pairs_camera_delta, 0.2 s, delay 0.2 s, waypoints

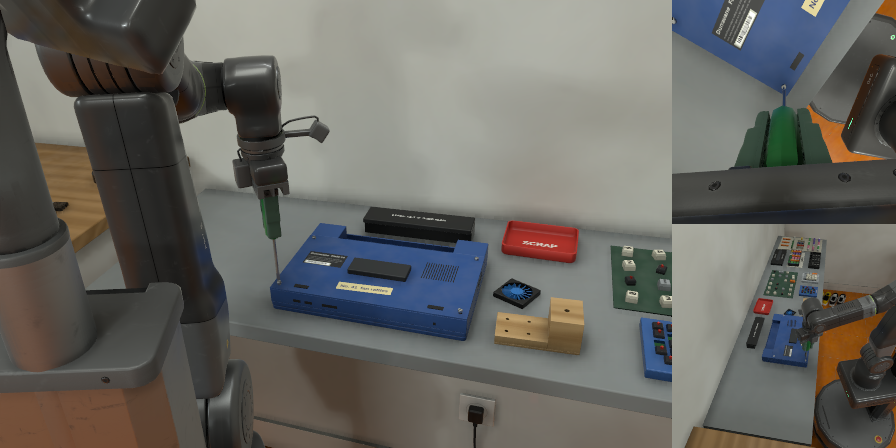R -100 2 992, 6 88 47, 29 43 -85, 24. Base. Camera 1438, -5 -88 -47

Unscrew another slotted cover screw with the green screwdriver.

position x=+0 y=+1 z=+1 rotation rx=+2.0 ry=+24.6 rz=+13.3 grip=-24 | base forward=+0 left=+0 turn_left=+0.0
